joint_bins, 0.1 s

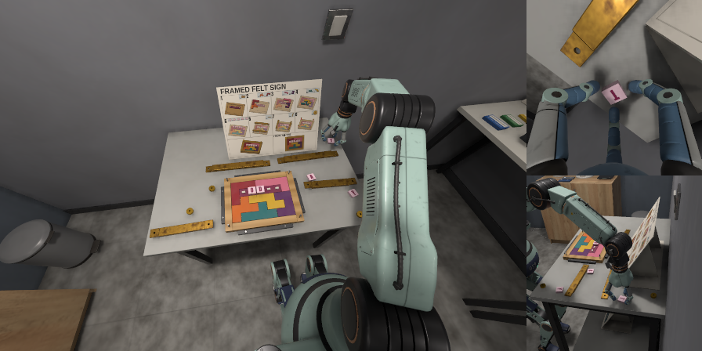R joints 19 52 57 4 60 -39, 599 -217 22, 1 0 -100, 95 30 1, 48, tips 0 -32 146, 28 16 147, -28 16 146. Torso joints 203. Base. Camera 45 200 656, 52 -7 -85, -14 -99 0

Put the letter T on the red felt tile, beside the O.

128 128 128 128 127 128 86 128 128 128 128 128 128 128 128 128 128 128 128 128
